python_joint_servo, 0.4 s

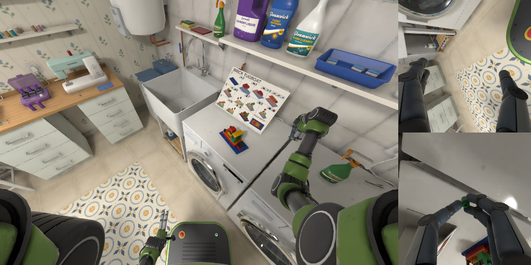R joints 34 31 88 12 -81 163, 595 -548 944, -1 -1 -100, -96 27 0, 3, tips 0 -13 144, 12 11 147, -12 5 145. L joints -7 -34 73 -2 -33 8, 202 220 512, 72 0 -69, -69 0 -72, 126, tips 0 75 145, 12 -74 147, -12 -74 147. Torso joints 595. Base. Head 0 52. Camera 107 -1 1595, 62 0 -78, 0 -100 0
right.servo_j([0.601, 0.539, 1.541, 0.207, -1.414, 2.844])
right.gripper.move(0.003)
right.move_thumb(0.000, -0.013, 0.144)
right.move_index(0.012, 0.011, 0.147)
right.move_middle(-0.012, 0.005, 0.145)
left.servo_j([-0.121, -0.593, 1.283, -0.027, -0.585, 0.143])
left.gripper.move(0.126)
left.move_thumb(0.000, 0.075, 0.145)
left.move_index(0.012, -0.074, 0.147)
left.move_middle(-0.012, -0.074, 0.147)
torso.move(0.595)
base.move(0.000, 0.000, 0.000)
head.move(0.001, 0.899)

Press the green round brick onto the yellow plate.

right.servo_j([0.395, 0.460, 1.783, 0.284, -1.636, 2.755])
right.gripper.move(0.000)
right.move_thumb(0.000, -0.005, 0.141)
right.move_index(0.012, 0.000, 0.142)
right.move_middle(-0.012, 0.003, 0.144)
left.servo_j([-0.120, -0.593, 1.283, -0.027, -0.584, 0.141])
